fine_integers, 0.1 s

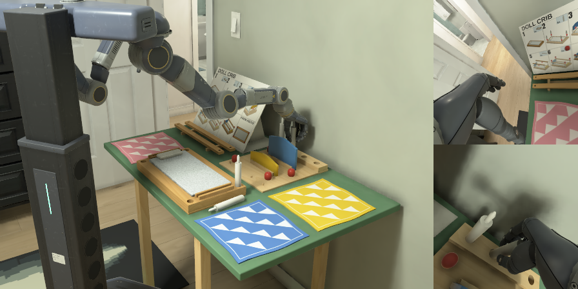R 647 -515 81, -1 -1 -100, 85 -53 0, 14, tips 15 30 124, 21 60 126, 3 59 125, -13 53 121, -28 55 109. L 583 110 336, 2 1 -100, -100 -1 -2, 96, tips 15 12 123, 21 -106 124, 4 -106 125, -13 -107 122, -28 -104 102. Base. Camera -1029 -873 783, 85 35 -40, 38 -93 0
64725,-51504,8088,27473,15150,-133,1432,1467,2984,12444,2076,5966,12588,345,5866,12523,-1257,5323,12119,-2785,5497,10932,58252,11014,33640,-22171,21997,-135,9600,1504,1199,12308,2111,-10567,12423,401,-10621,12530,-1254,-10691,12154,-2814,-10437,10222,0,0,0

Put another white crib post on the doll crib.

64724,-51553,9047,27479,15145,-131,59,1664,4479,12043,2005,4937,12223,378,5543,12338,-1256,5304,12111,-2778,5492,10933,58256,11021,33634,-22170,21996,-153,9600,1502,1199,12308,2111,-10567,12423,401,-10621,12530,-1254,-10691,12154,-2815,-10437,10222,-6,3,-1
